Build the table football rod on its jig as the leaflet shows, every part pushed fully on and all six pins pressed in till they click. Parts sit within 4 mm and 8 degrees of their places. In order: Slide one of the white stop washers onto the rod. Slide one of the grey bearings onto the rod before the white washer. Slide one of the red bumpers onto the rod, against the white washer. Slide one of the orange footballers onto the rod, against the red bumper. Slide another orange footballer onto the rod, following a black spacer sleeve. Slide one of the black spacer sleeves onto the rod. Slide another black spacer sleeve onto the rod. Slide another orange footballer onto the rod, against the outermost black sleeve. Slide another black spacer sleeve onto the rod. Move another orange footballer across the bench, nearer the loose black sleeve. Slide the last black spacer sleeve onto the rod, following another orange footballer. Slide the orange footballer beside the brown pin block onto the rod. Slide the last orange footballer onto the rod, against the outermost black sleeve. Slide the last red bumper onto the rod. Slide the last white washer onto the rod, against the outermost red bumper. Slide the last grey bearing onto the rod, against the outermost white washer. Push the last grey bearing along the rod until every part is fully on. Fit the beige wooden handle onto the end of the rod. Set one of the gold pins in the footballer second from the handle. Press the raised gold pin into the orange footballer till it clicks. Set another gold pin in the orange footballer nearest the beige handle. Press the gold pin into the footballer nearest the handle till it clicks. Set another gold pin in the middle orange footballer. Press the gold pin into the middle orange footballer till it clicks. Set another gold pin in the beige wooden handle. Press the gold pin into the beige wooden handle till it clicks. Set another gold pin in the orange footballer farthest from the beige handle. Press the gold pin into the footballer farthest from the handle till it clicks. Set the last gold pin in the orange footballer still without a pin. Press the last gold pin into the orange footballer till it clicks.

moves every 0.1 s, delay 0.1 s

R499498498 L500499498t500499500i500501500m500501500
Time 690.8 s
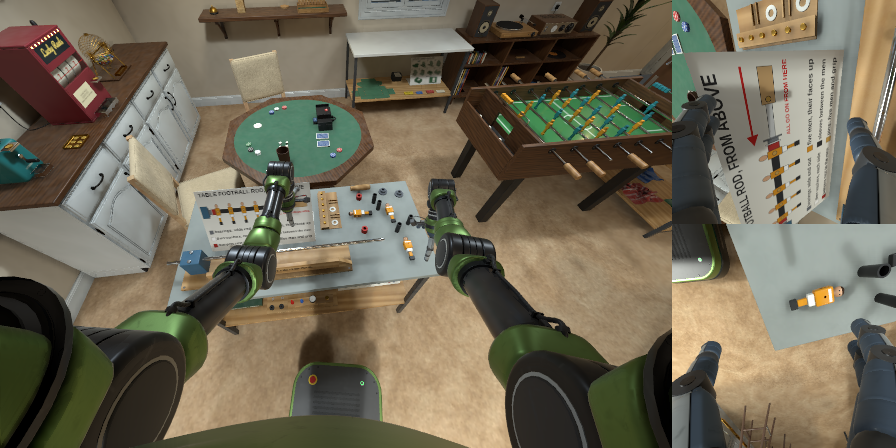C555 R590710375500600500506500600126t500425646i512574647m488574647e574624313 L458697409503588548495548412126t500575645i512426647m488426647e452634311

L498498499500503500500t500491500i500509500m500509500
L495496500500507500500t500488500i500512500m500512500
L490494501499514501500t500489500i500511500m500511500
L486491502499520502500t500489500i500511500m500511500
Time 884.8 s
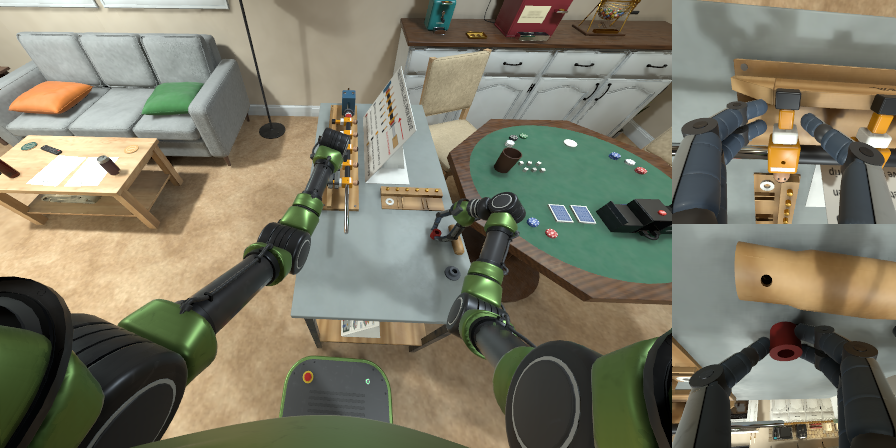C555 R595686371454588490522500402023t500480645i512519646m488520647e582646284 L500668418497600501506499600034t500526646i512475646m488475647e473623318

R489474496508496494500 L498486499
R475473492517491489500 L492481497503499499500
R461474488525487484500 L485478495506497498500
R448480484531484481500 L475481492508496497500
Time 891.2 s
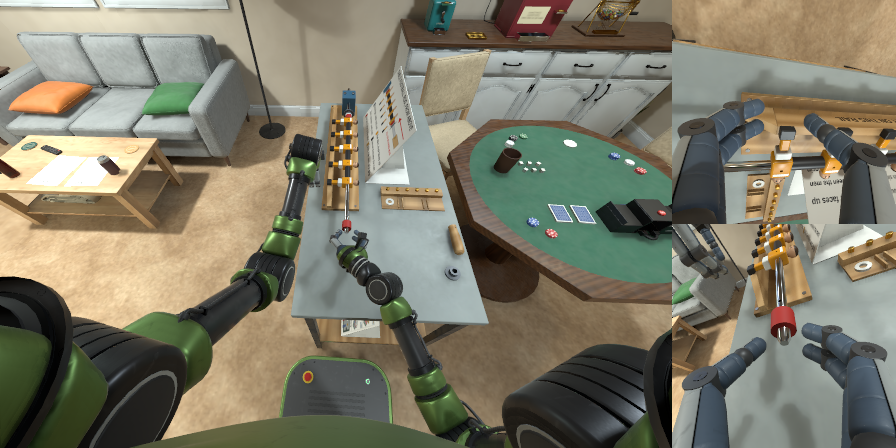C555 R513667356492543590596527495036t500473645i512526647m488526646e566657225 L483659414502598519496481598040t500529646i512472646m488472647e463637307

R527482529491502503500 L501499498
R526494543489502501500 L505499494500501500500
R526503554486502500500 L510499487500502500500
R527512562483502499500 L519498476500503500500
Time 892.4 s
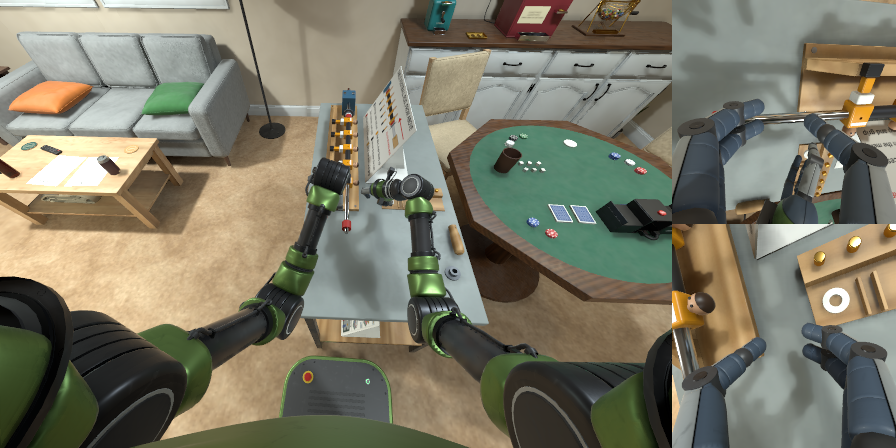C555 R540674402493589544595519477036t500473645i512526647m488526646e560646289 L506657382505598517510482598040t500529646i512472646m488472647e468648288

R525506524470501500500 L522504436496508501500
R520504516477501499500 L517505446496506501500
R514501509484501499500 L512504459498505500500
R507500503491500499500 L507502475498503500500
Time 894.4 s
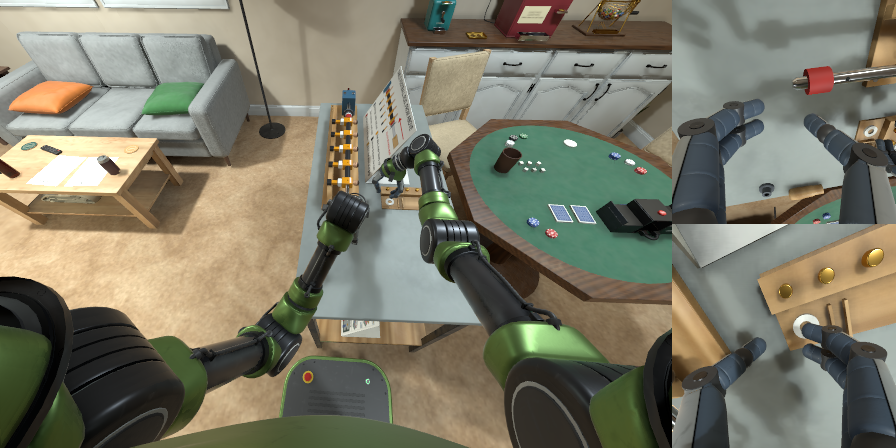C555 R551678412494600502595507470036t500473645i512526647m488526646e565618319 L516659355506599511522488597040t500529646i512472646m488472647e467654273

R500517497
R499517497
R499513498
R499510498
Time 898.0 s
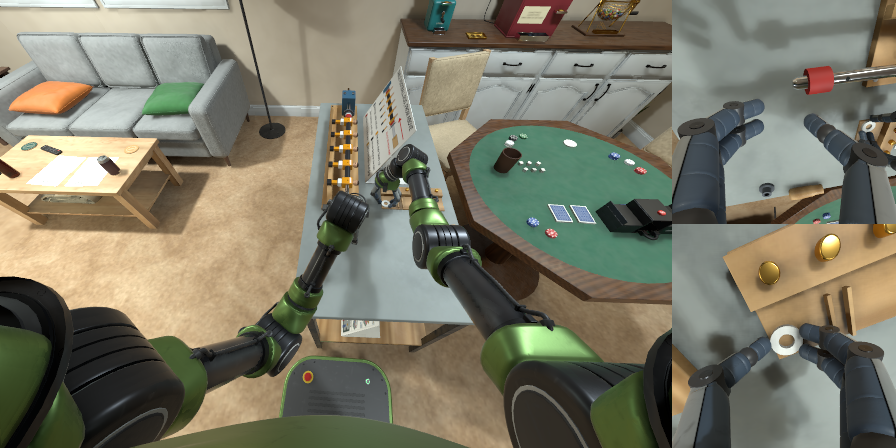C555 R551687408510599497595490470027t500479645i512523647m488522646e561620318 L516659355506599511522488597040t500529646i512472646m488472647e467654273

Rt500501500i500499500m500499500
Rt500505498i500497499m500498499
Rt500507498i500496499m500497499
hold
R499499498i500495499m500496499
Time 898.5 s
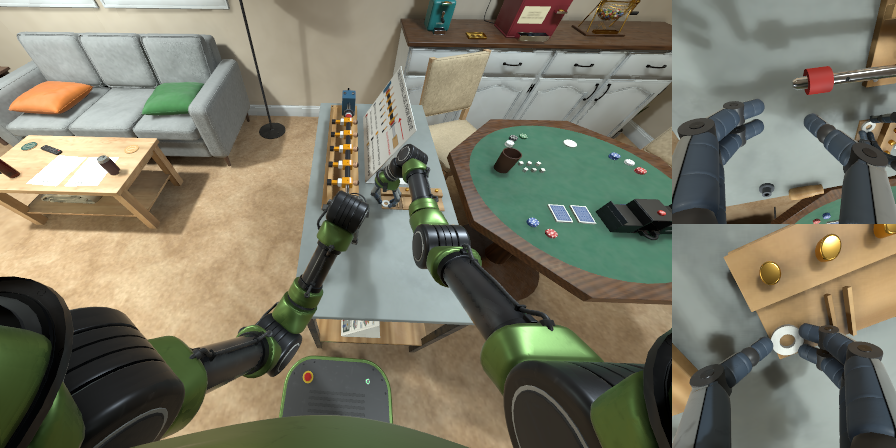C555 R551687408510599497595490470025t500480645i512523647m488522646e561620318 L516659355506599511522488597040t500529646i512472646m488472647e467654273

R499496498
R500489498
R501481498501499500500
R505471496505496498500t500504499i500496499m500496499 L503499498
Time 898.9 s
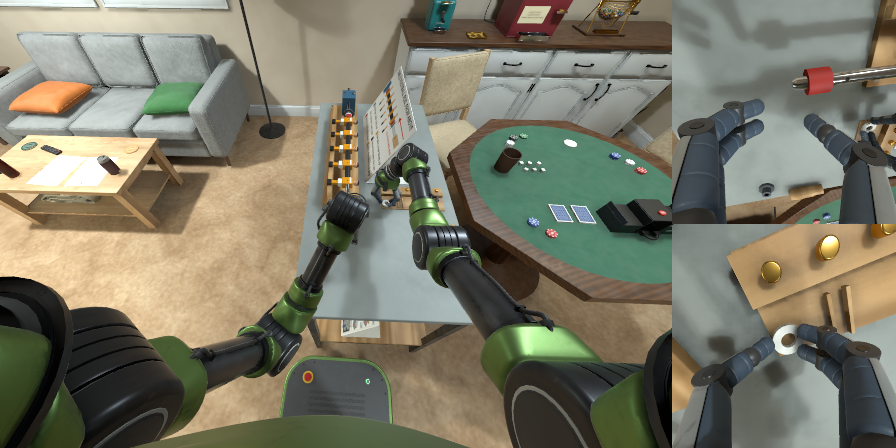C555 R551686408509600497595490470022t500482645i512521646m488520646e561621317 L516659355506599511522488597040t500529646i512472646m488472647e467654273

R511460491511492496500t500505499 L508500498499502500500
R518452484516489493500t500506498i500495498m500495499 L515502498497504500500
R526445477521487491500t500507498i500494498m500494499 L526504496495506500500
R533440471524485489500i500493498 L538507494494508500500
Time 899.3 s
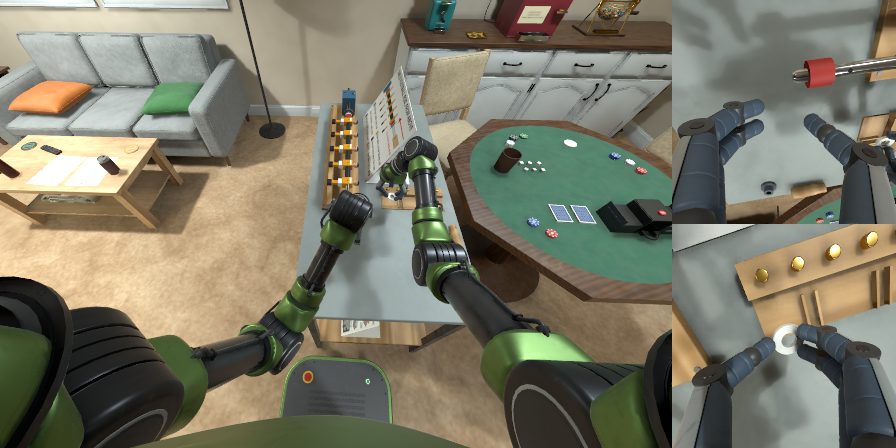C555 R556673405514598512597489477021t500483644i512521646m488520646e562629311 L519659354506599509524490596040t500529646i512472646m488472647e468653274

R538438467526485488500m500493498 L552510491493511499500
R541438465526485488500 L562512489494513499500
R541439464526486487500 L568514486495514499500
R542440464526486487500 L569515484496515499500
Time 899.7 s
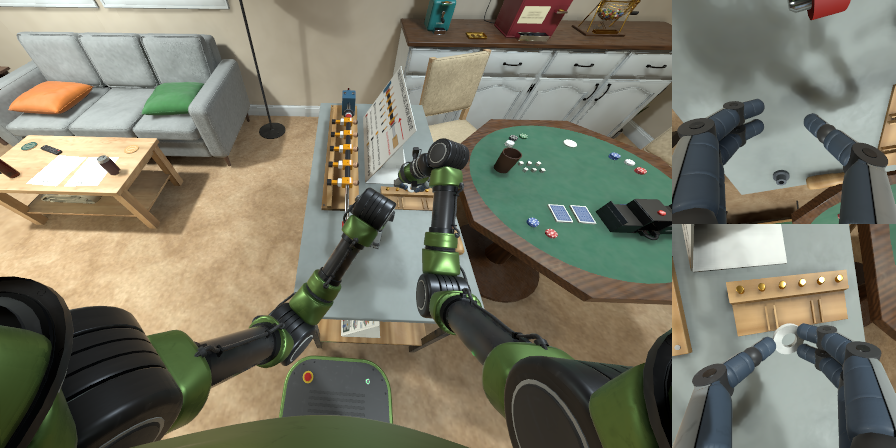C555 R568652396521588543598482490020t500483644i512521646m488520647e565641296 L537663352507600501536497593040t500529646i512472646m488472647e475650278

R542440463526486486500 L569515482496514499500
R542441463526487486500 L568515481497514499500
R541441462525487486500 L568515480498514499500
R541441462525488486500 L568515480499514498500
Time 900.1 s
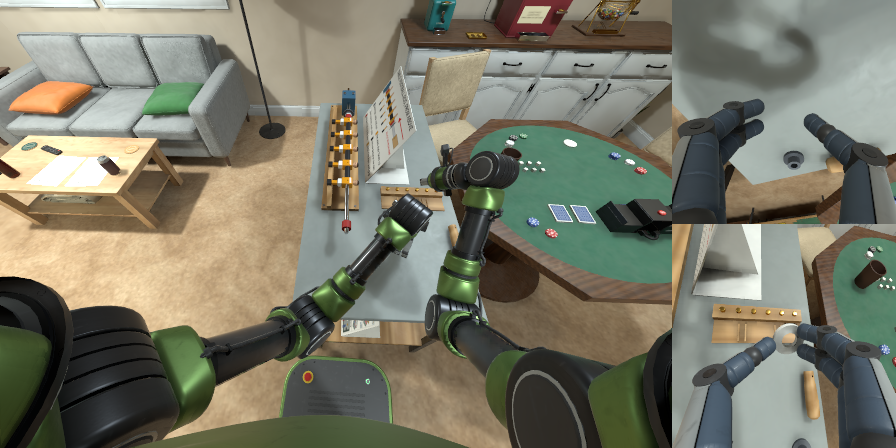C555 R583632384524566571595469498020t500483644i512521646m488520647e569648285 L560668346507600495551501586040t500529646i512472646m488472647e486645281

R541441462525488485500 L567515479499513498500
R540442462526489485500 L567515479500513498500
R538445464524490485500 L563515479500512498500
R535449466523491486500 L558513480500512497500
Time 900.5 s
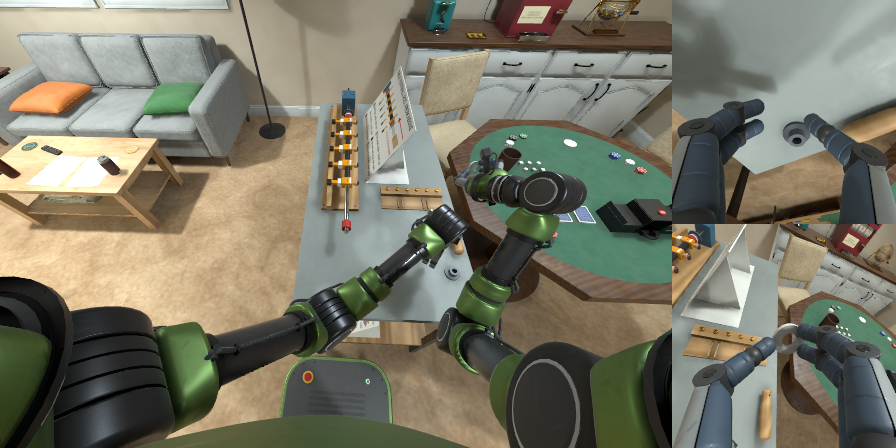C555 R597611372521538590589454499020t500483644i512521646m488520647e576651277 L583674340506599492564502577040t500529646i512472646m488472647e497638282

R528458472519493488500 L547511483500509497500
R521468478514494491500 L536508487500507497500
R511480487509497494500 L521504492
hold
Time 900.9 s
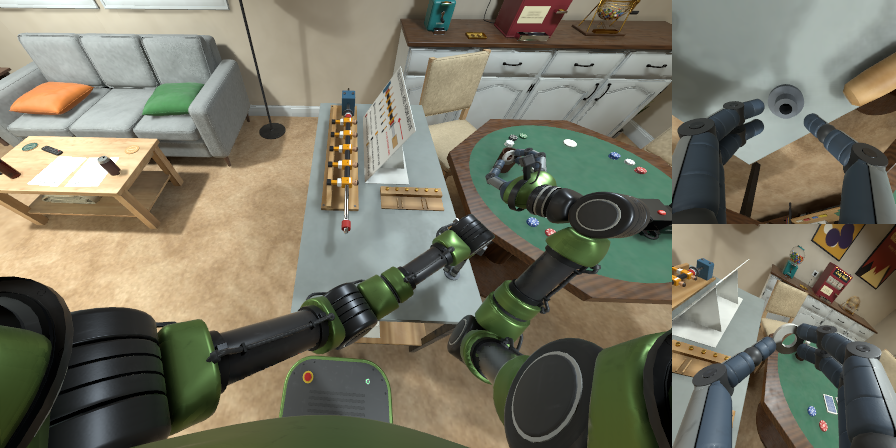C555 R606597364516516597582443496020t500483644i512521646m488520647e582651272 L599678335508599491572501569040t500529646i512472646m488472647e507630283

L502499499500501499500
L499499499
R499499499
hold
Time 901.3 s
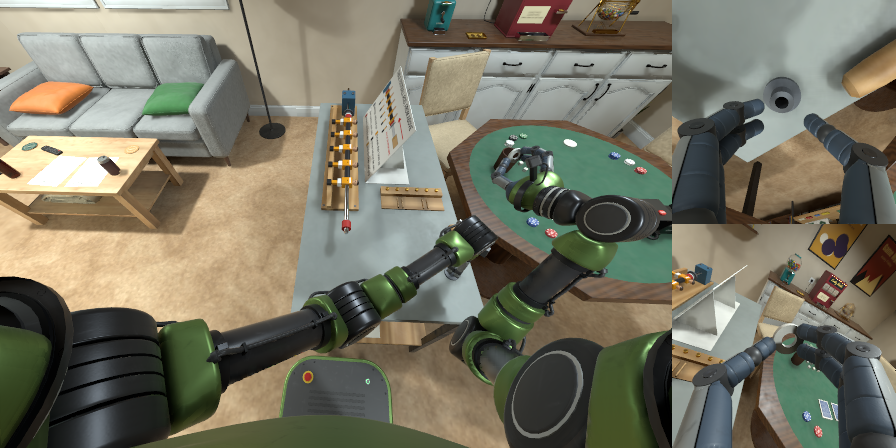C555 R607596363516513598581442494020t500483644i512521646m488520647e583651272 L601678334508599491573500568040t500529646i512472646m488472647e509628283

hold
hold
R499499500
hold
hold
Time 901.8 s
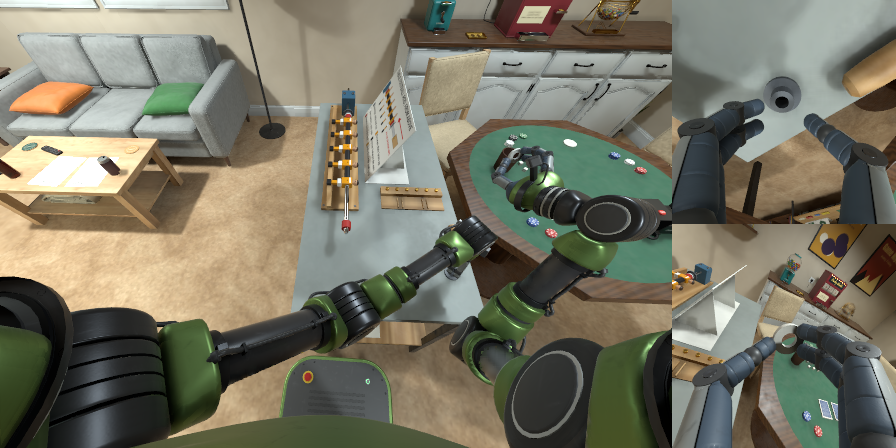C555 R607596363516513598581442494020t500483644i512521646m488520647e583651272 L601678334508599491573500568040t500529646i512472646m488472647e509628283

hold
hold
L498506500501500500500
L496513501
L496519501
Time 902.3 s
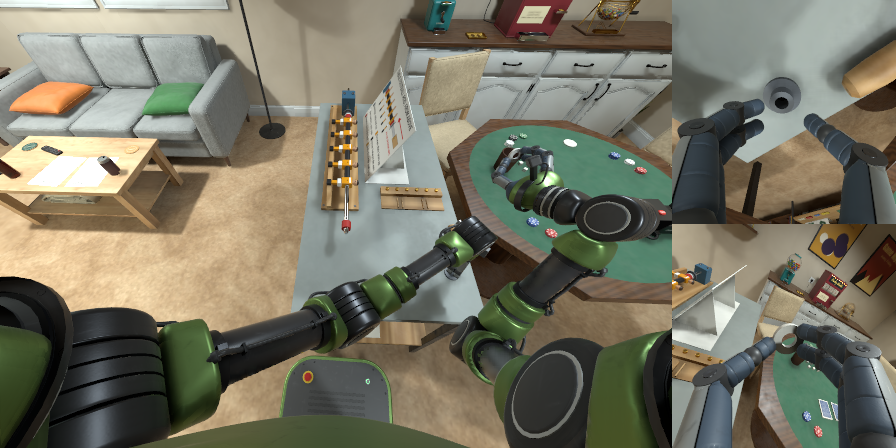C555 R607596363516513598581442494020t500483644i512521646m488520647e583651272 L601679334508599491573500568040t500529646i512472646m488472647e508628283

L497518500
L498515499
L499511499
hold
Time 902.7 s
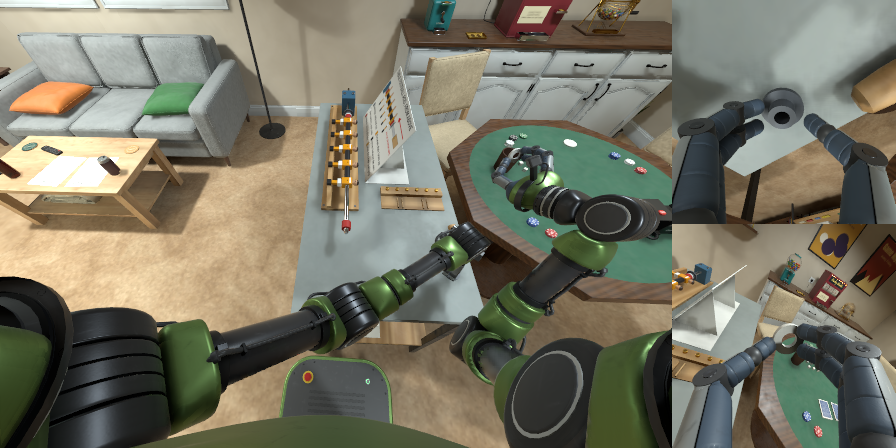C555 R607596363516513598581442494020t500483644i512521646m488520647e583651272 L600685335508599492573500568040t500529646i512472646m488472647e508629283

hold
L499500499
hold
hold
hold
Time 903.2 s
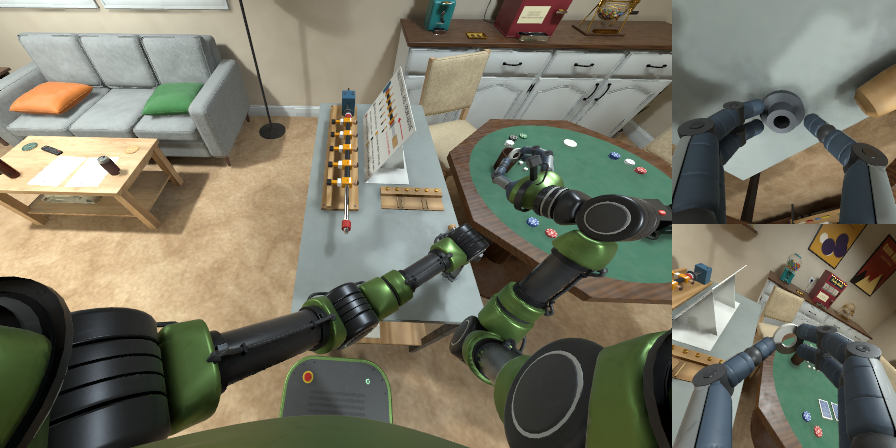C555 R607596363516513598581442494020t500483644i512521646m488520647e583651272 L600686335508599492573500568040t500529646i512472646m488472647e508629283

hold
L498498500
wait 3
Lt500496500i500504500m500504500
Lt500495500m500505500
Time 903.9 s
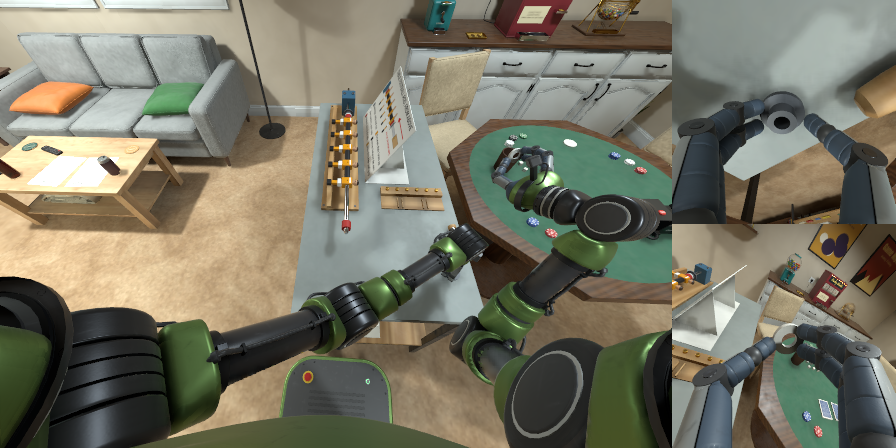C555 R607596363516513598581442494020t500483644i512521646m488520647e583651272 L600686335508599492573500568040t500529646i512472646m488472647e508629283

Lt500495500i500504500m500505500
Lt500495500i500504500m500505500
Lt500495500i500504500m500505500
Lt500495500i500504500m500505500
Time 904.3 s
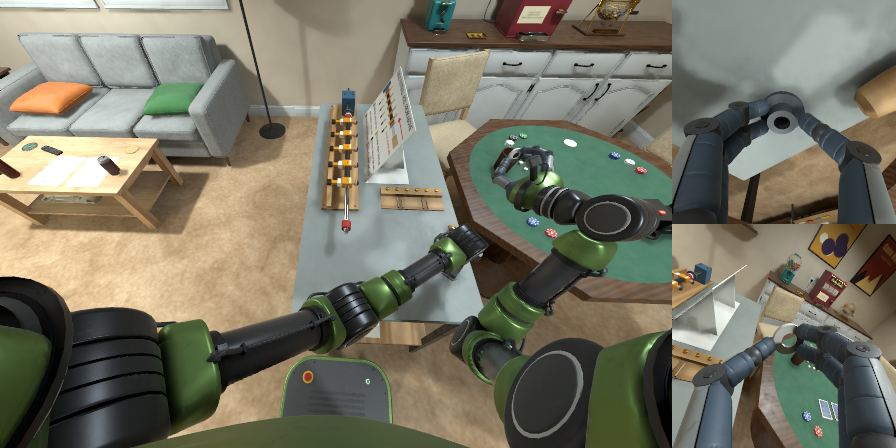C555 R607596363516513598581442494020t500483644i512521646m488520647e583651272 L600686335508599492573500568027t500523646i512477646m488478647e508629283

Lt500499500i500504500m500501500
Lt500501500i500504501
Li500504500
Li500505500
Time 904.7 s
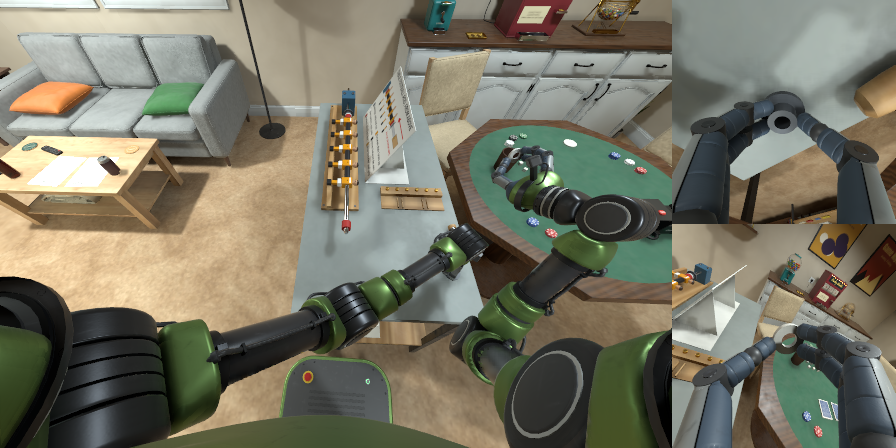C555 R607596363516513598581442494020t500483644i512521646m488520647e583651272 L600686335508599492573500568025t500522646i512482647m488479647e508629283

Lt500498499i500501499m500502499
Lt500494498i500503499m500504499
L499498499i500502499
L499494499t500494498i500503499m500504499
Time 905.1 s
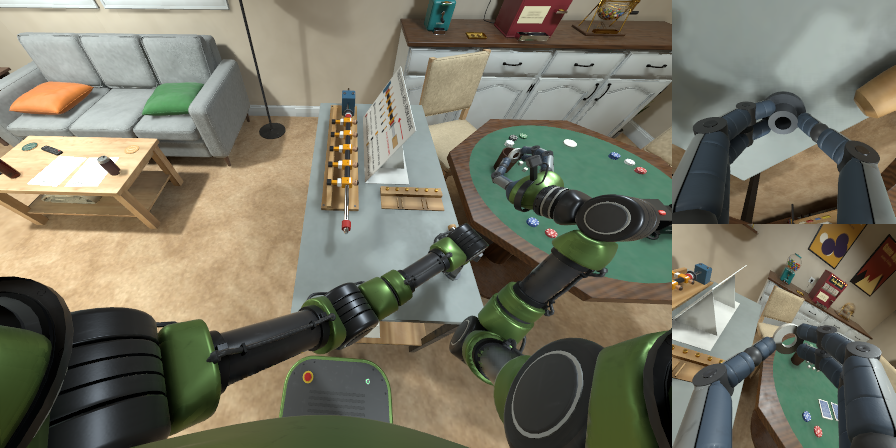C555 R607596363516513598581442494020t500483644i512521646m488520647e583651272 L600686335508599492573500568023t500521645i512483647m488480647e508629283

L499488499499500500500i500504499m500505499
L495480500496500499500t500494498i500505498
L490472502492499497500t500494499
L476466505483498494500
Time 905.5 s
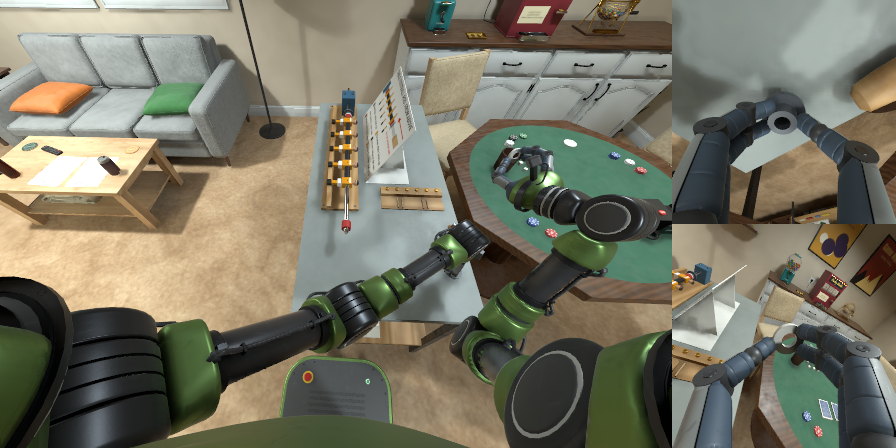C555 R607596363516513598581442494020t500483644i512521646m488520647e583651272 L599682335509599489573501568022t500521645i512483646m488480647e508629283

R497500499 L464464507476498492500m500506498
R492504500 L451465510471499490500t500493498m500507498
R486510501500501499500 L444468510469499489500t500492497i500506498
R476519503501501498500 L439471511469500488500
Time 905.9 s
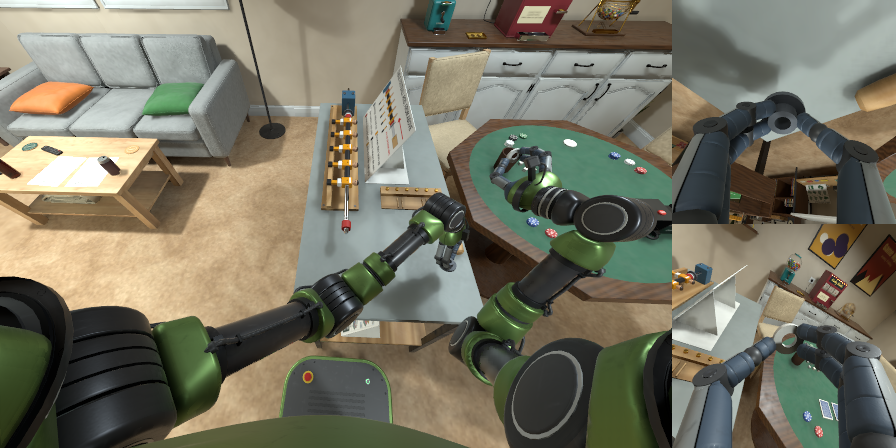C555 R606597363516513598581442494020t500483644i512521646m488520647e582651271 L588671337519592465572512569021t500521645i512483646m488480647e500632289

R466527504501502497500 L436473510469500488500
R454536506502502496500 L434474510470501487500m500508497
R446543506502503495500 L432475509470501487500
R442548506503503494500 L429475509470502486500
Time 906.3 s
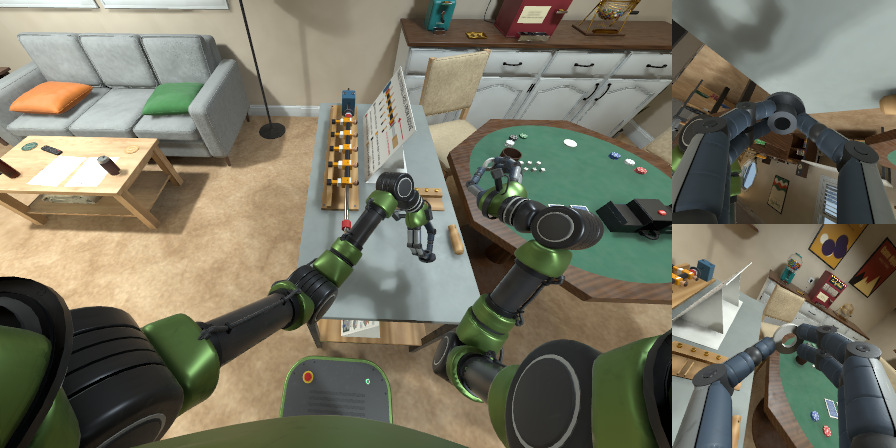C555 R595607365519512598579440492020t500483644i512521646m488520647e573655264 L567661339531571436574524562021t500520645i512484646m488480647e487636296

R441551504503502494500 L427474509470503485500
R443553502504501494500 L426473508470504484500
R445555499505500494500 L427472507471505484500
R449558493507497494500 L430473505472506485500
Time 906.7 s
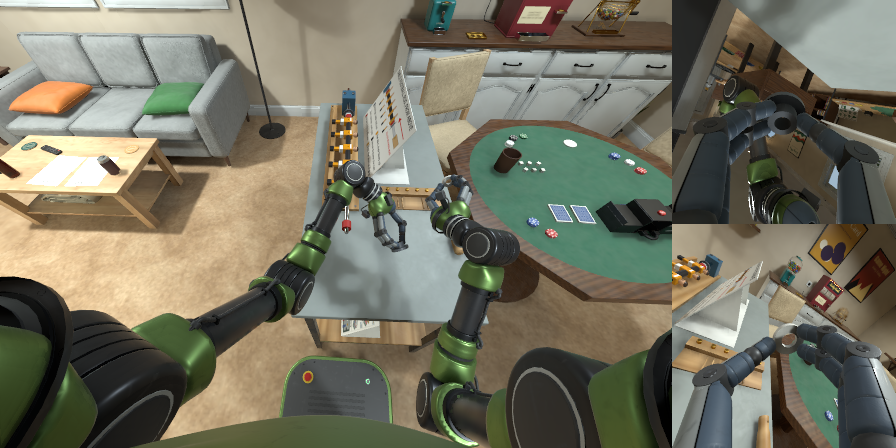C555 R576624367522506597575435487020t500483644i512521646m488520647e560659245 L544652342538539416581530551021t500520645i512484646m488480646e475638301

R453561488509494495500 L435476503474506486500
R459564483511490496500 L446481501477505488500
R464565479512487497500 L459486499481504490500
R471563477512487498500 L475492499488503494500
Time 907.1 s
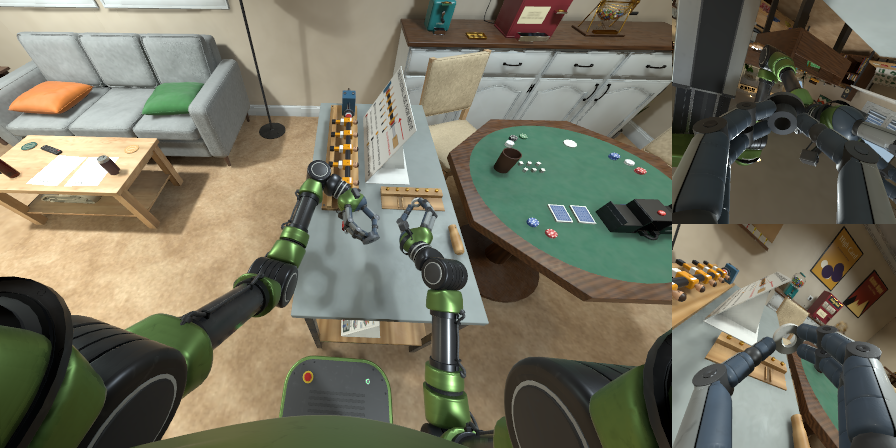C555 R560644364515495599572432485020t500483644i512521646m488520647e558658225 L523643343537508407588529538021t500520645i512484646m488480646e465639304

R478557477510488498500 Lt500494498i500505499m500507498
R485545482508490498500 Lt500495499i500504499m500505498
R491532486505492498500 L500499499
R495517492503494499500
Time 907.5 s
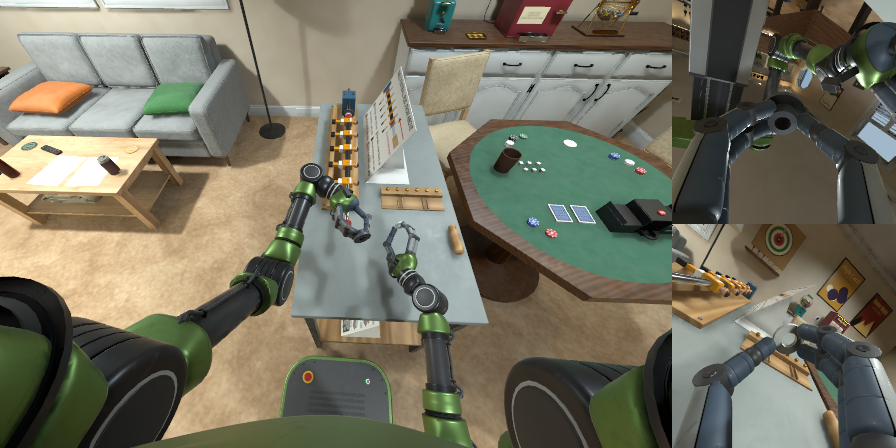C555 R552663357502484599572432487020t500483644i512521646m488520647e557655214 L519642343535499406590528534022t500521645i512484646m488480646e463639305

hold
hold
hold
hold
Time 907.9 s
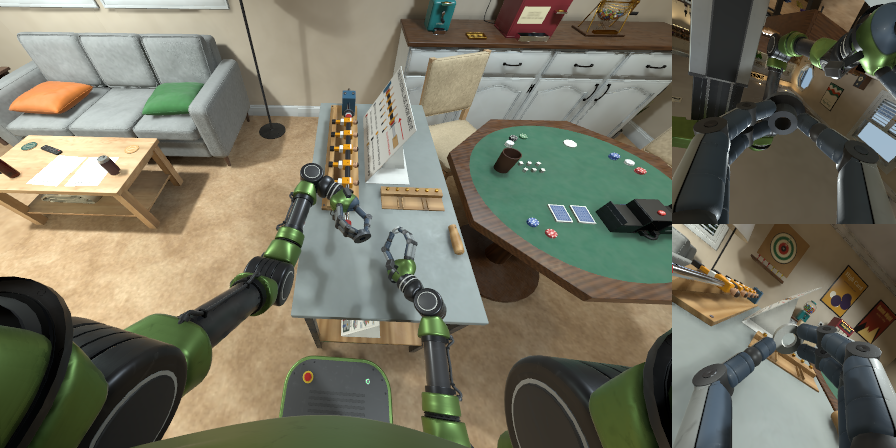C555 R551666356498482598572432489020t500483644i512521646m488520647e556655213 L519642343535499406590528533022t500521645i512484646m488480646e463639305

hold
R500500499
hold
L500500498
hold
R499499499
L500499499
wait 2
B500503499
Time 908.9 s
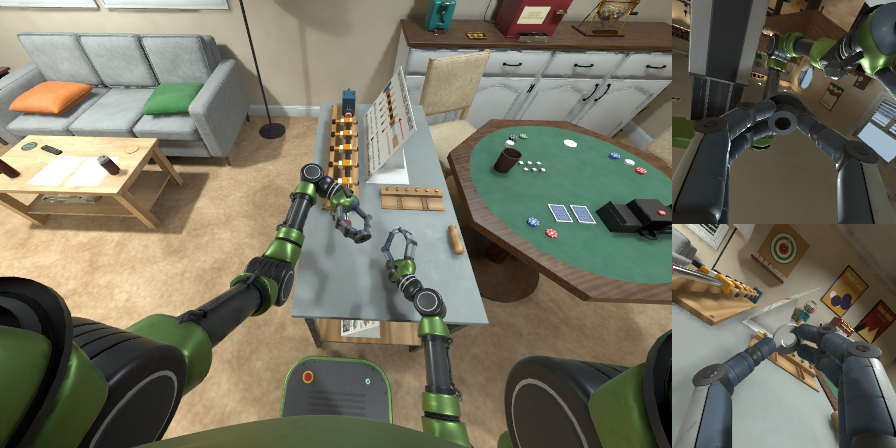C555 R551666356498482598572432489020t500483644i512521646m488520647e556655213 L519642342535499406590528533022t500521645i512484646m488480646e463639305

B499512493
B499527483
B498541474
B498553467
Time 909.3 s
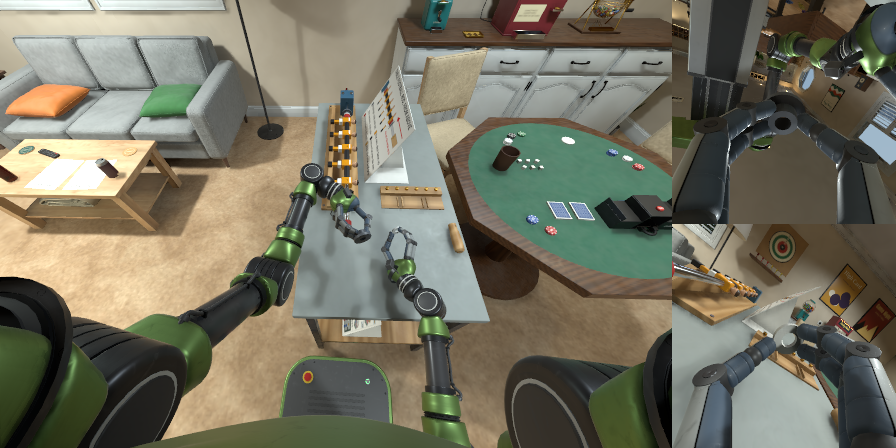C555 R550666356498482598573432489020t500483644i512521646m488520647e554655213 L518642342535499406590529533022t500521645i512484646m488480646e460639305

B498561463
B498565460
B498565460
B498561462
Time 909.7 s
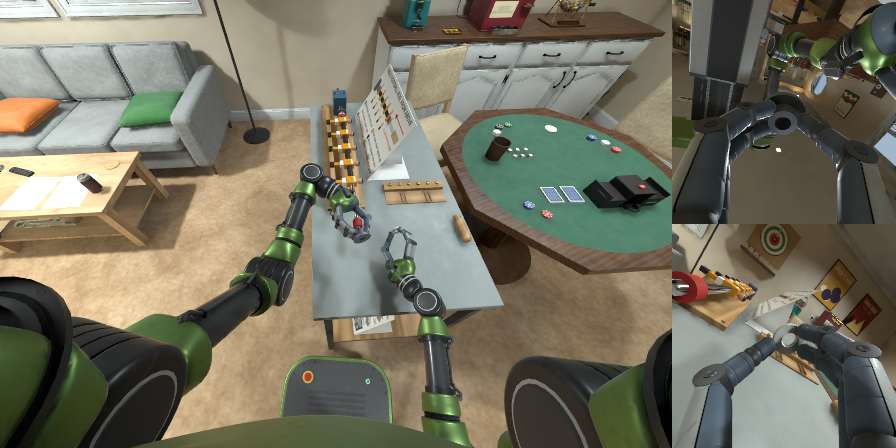C555 R551666356498482598572432489020t500483644i512521646m488520647e556655214 L519642343535499406590528533022t500521645i512484646m488480646e463639305

B498553466
B498543473
B499530481
B500516490
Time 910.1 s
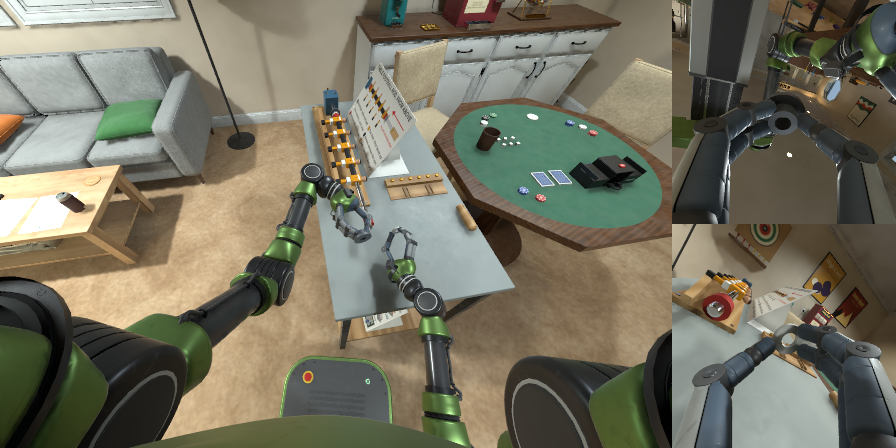C555 R552666356498482598572431489020t500483644i512521646m488520647e558655213 L520642343535499406590528533022t500521645i512484646m488480646e464639305

hold
hold
hold
hold
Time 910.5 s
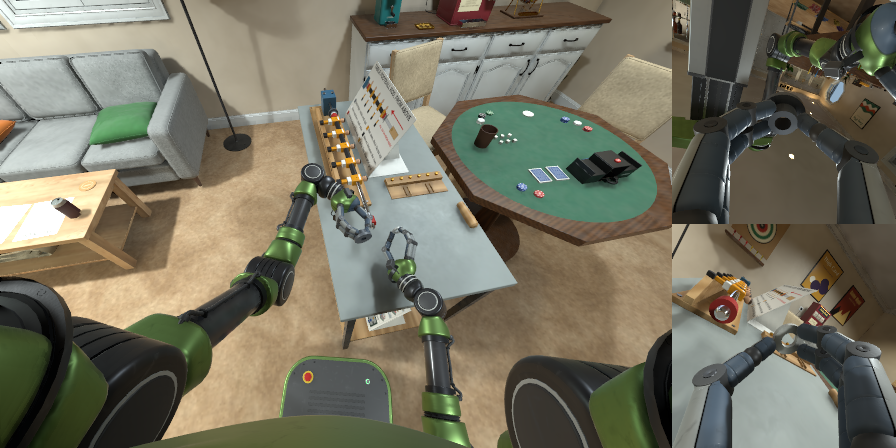C555 R552666355498482598572432489020t500483644i512521646m488520647e556655213 L519642342535499406590528533022t500521645i512484646m488480646e463639305

hold
hold
hold
hold
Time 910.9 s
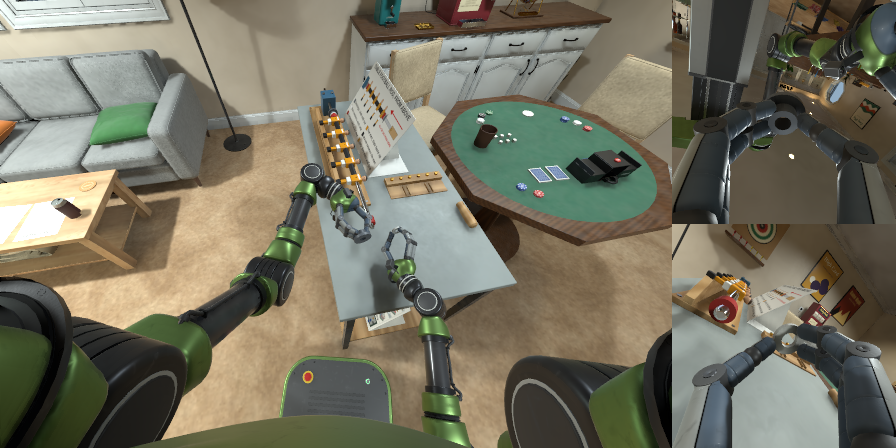C555 R551666356498482598572432489020t500483644i512521646m488520647e556655213 L519642342535499406590528533022t500521645i512484646m488480646e463639305

R493502498 L495500501500499500500
R484506497 L488500504501497500500
R470511497 L478500508501494500500
R461515499499500500500 L472501512501492500500
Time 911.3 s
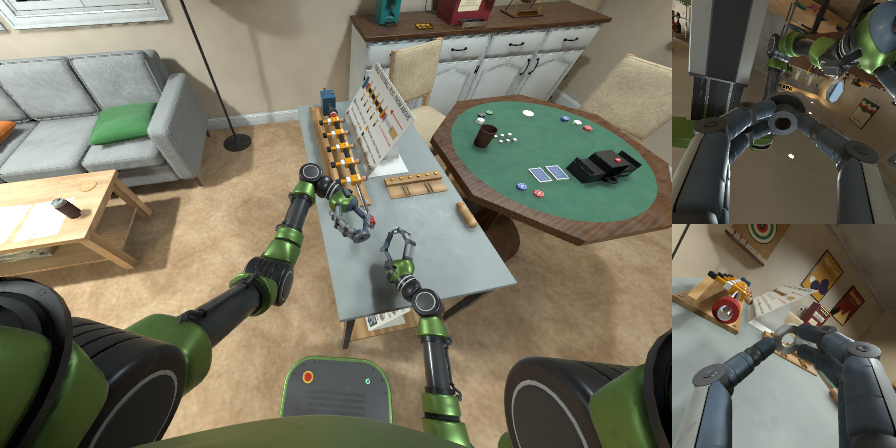C555 R549667355498482598572432489020t500483644i512521646m488520647e557655213 L517642343536499407590528534022t500521645i512484646m488480646e462639305

R459514503500500500500 L470501512501492500500
R465511506 L474501511501493499500
R478507505501500500500 L483500506
R489503502
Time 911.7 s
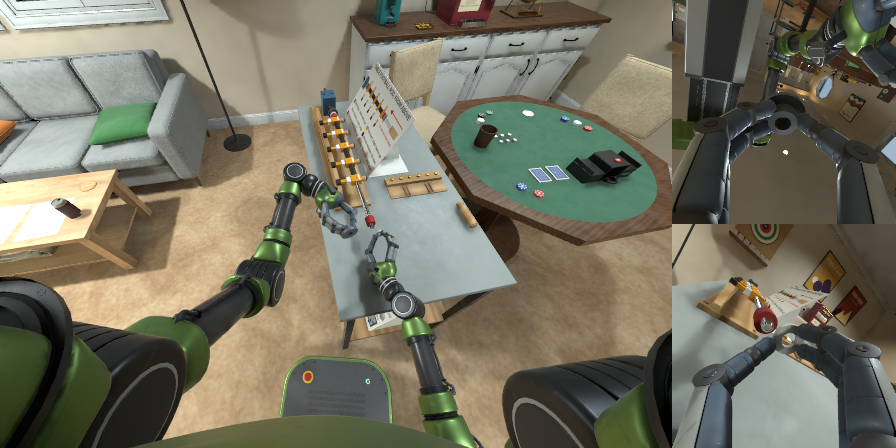C555 R537671356498482598572432489020t500483644i512521647m488520647e563655215 L509642347544500410586527543022t500521645i512484646m488480646e457640304

hold
hold
R500499499
hold
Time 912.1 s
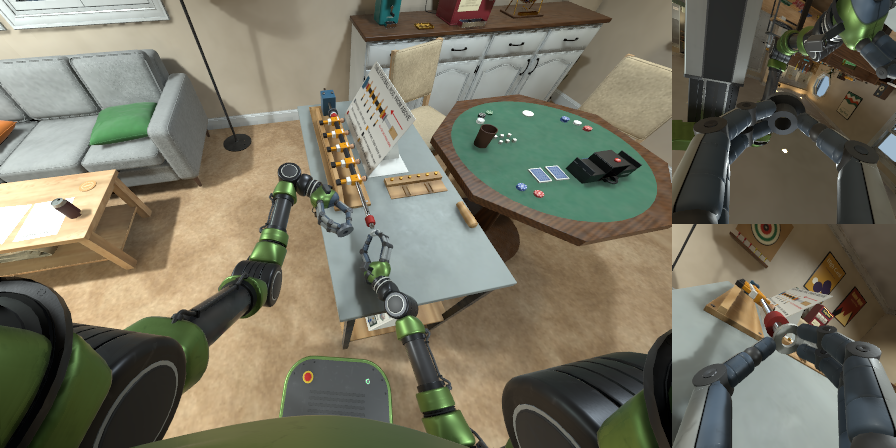C555 R534672357498482598572432489020t500483644i512521647m488520647e564655216 L507643348546500411586527544022t500521645i512484646m488480646e456641304

R499500503
R496501509501501500500
R495501514502502500500
R495501515
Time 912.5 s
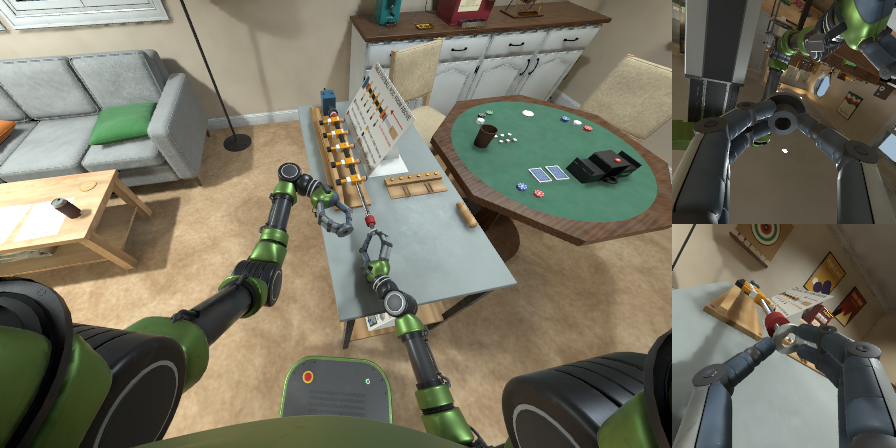C555 R534673358499481598572432488020t500483644i512521647m488520647e564656217 L507643348546500411586527544022t500521645i512484646m488480646e456640304

R497500515
R497500514
R497499515 L500499499
R496499516
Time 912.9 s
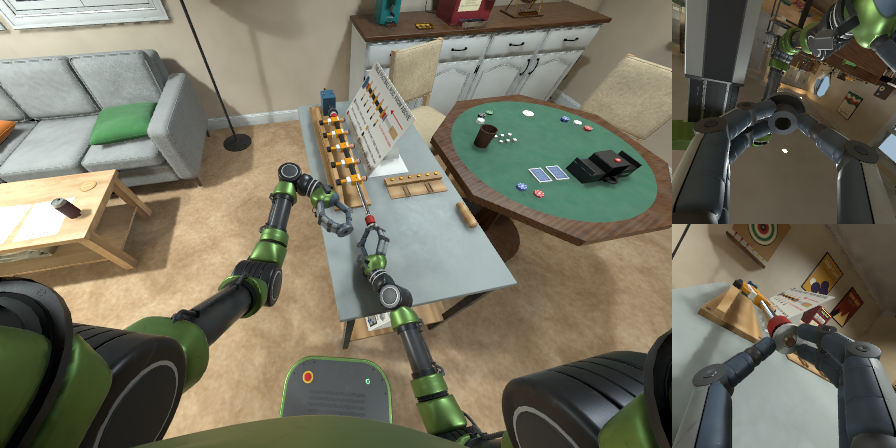C555 R532673364500480598572432486020t500483644i512521647m488520647e563657223 L507643348546500411586527544022t500521645i512484646m488480646e456640304

R497499514
R498499509
hold
hold
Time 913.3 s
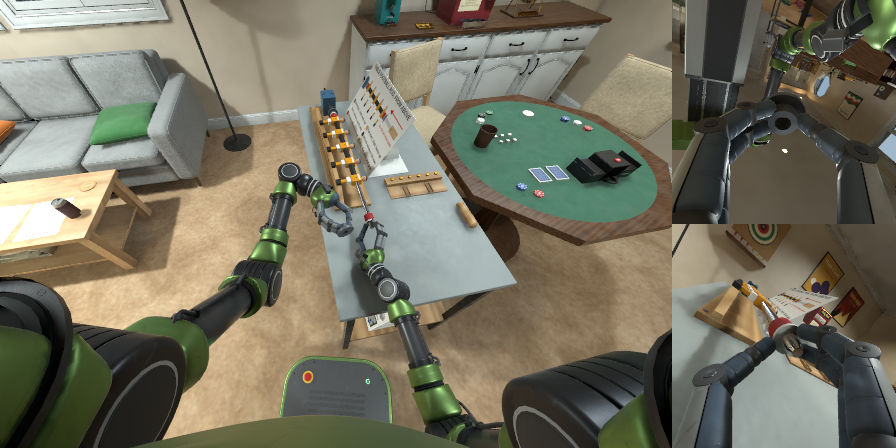C555 R532673368500480598572432486020t500483644i512521646m488520647e562658227 L507643348546500411586527544022t500521645i512484646m488480646e456640304

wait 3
Rt500503499i500497499m500497499 Lt500491497i500505498m500507498
Rt500499500i500499500m500501500 Li500506498
Rt500498500i500502500m500502500
Rt500497500i500503500m500503500
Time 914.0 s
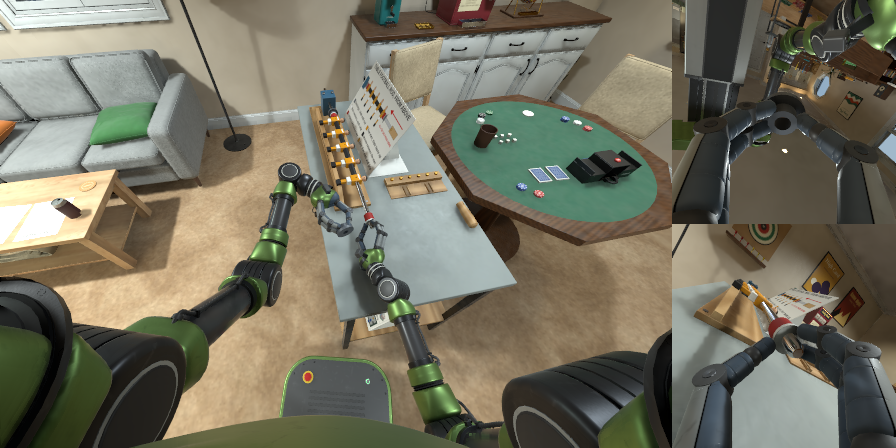C555 R532673368500480598572432486021t500483645i512521647m488520647e562658228 L507643348546500411586527544021t500520645i512484646m488480646e456640304

Rt500496500i500505500m500504500
Rt500494500m500504500
Rt500494501i500502500
hold
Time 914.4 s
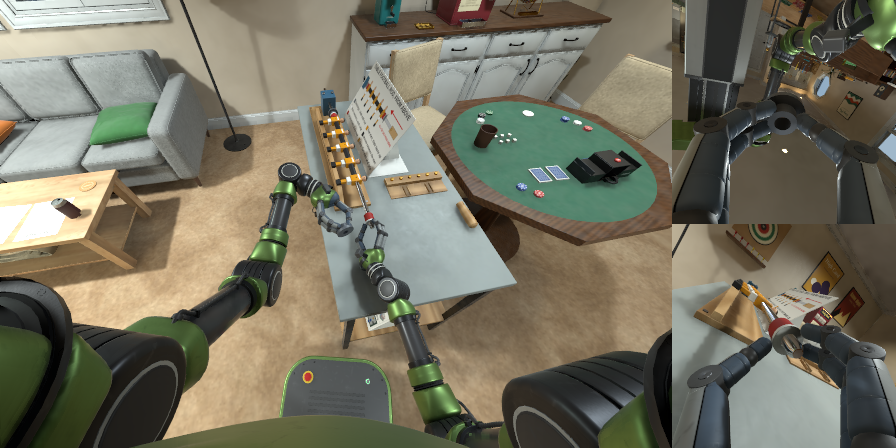C555 R532673368500480598572432486030t500478645i512525647m488524647e562658228 L507643348546500411586527544021t500520645i512484646m488480646e456640304

R500500497t500497501 L501499498
R501500493 L503499498
R502500486t500499500 L506500496499501501500
R504499479 L510500495499503501500
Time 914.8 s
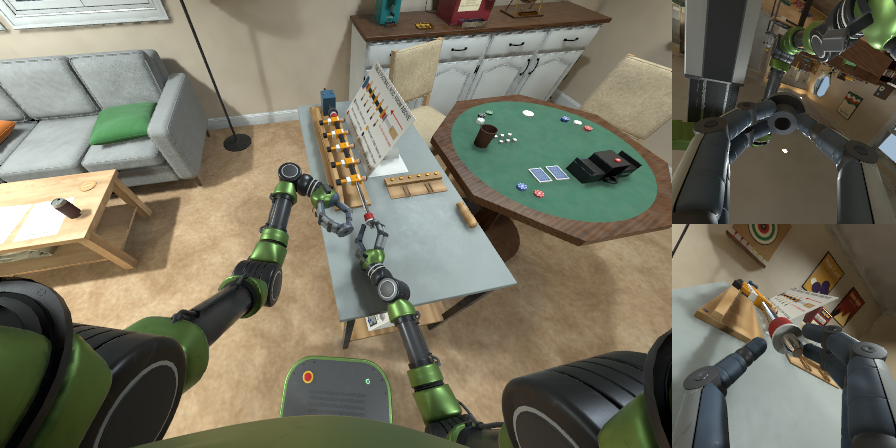C555 R532673368500480598572432486035t500473646i512526647m488526647e562658227 L507642348546500411586527544021t500520645i512484646m488480646e456641304

R505494469499498502500 L513501493498504501500
R505486458496496507500 L517500492498505500500
R504475449493493512500 L519501491497505501500
R503466445491491515500 L520500491497505501500
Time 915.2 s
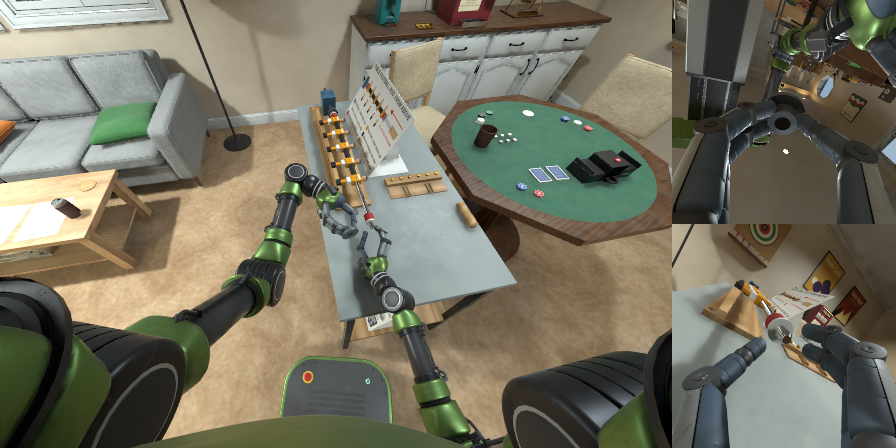C555 R533672359499482598574434489036t500473646i512526647m488526647e564656218 L511643346542499409587528540021t500520645i512484646m488480646e458640304

R501459446491490516500 L520501491497505501500
R499455448491490516500 L519501491497505501500
R498454451492490516500 L519501491497505501500
R497455455492491515500 L519501491497505501500
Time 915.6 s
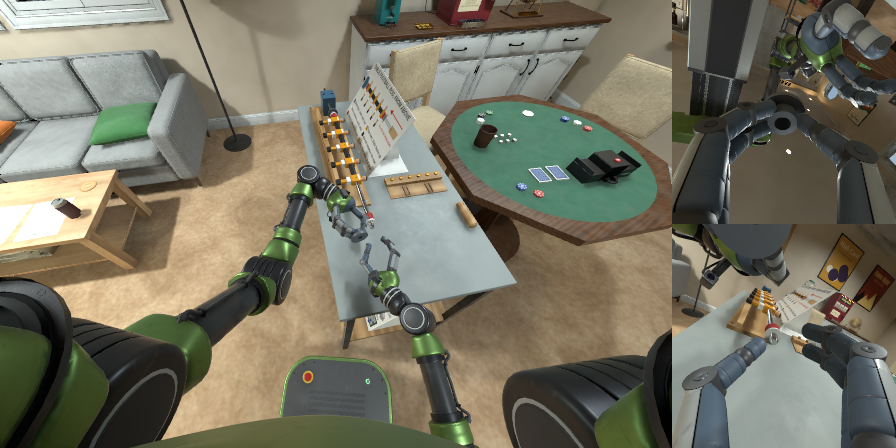C555 R534660341491492599585447504036t500473646i512526647m488526647e564649201 L518643344536496407589531534021t500520645i512484646m488480646e462639305

R497461461494492513500 L520500490497505500500
R497468469495494510500 L520500490497505500500
R498478479497496507500 L519500490497505501500
L518501491497505501500
